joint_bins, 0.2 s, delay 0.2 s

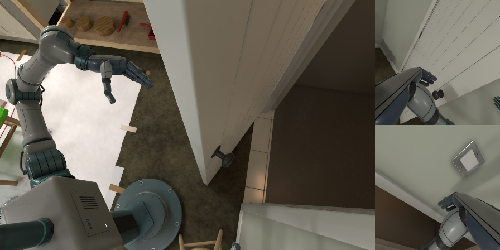R joints 144 97 84 134 40 90 -68, 474 -325 1237, 86 47 -18, 43 -87 -23, 93, tips 15 -10 122, 21 103 119, 4 105 123, -13 105 119, -28 101 98. L joints 143 84 77 113 111 73 -125, 446 172 1234, -5 -94 -33, -96 -5 29, 93, tips 15 10 122, 21 -103 119, 4 -105 123, -13 -106 119, -28 -102 98. Torso joints 720. Camera 460 -174 1701, 11 34 -93, 83 -54 -10

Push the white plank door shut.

128 128 128 128 128 128 128 255 128 128 128 128 128 128 128 128 128 128 128 128 128 128 128 124 114 124 128 115 117 104 255 128 128 128 128 128 128 128 128 128 128 128 128 128 128 128 128
